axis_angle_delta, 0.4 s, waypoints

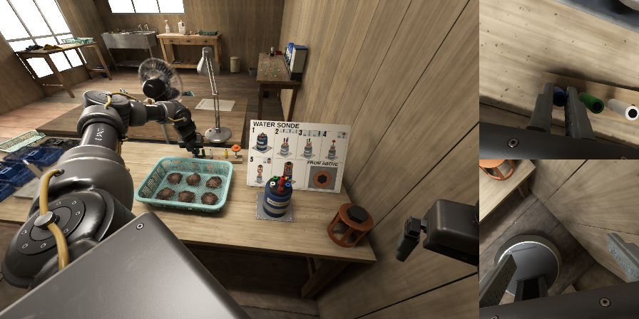R 369 -125 359, 19 -23 -95, 6 -97 25, 110. L 519 696 65, 29 24 -93, 64 -76 0, 15. Head 40 41. Camera 115 55 634, 58 49 -65, 64 -76 0

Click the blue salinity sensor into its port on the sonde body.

right position: 0.0 0.0 0.0; rotation: -0.01 0.01 -1.00 0.6
left position: 0.1 -0.2 3.1; rotation: -0.21 -0.20 -0.96 0.3; gripper: 0.0
head: -0.2 0.1
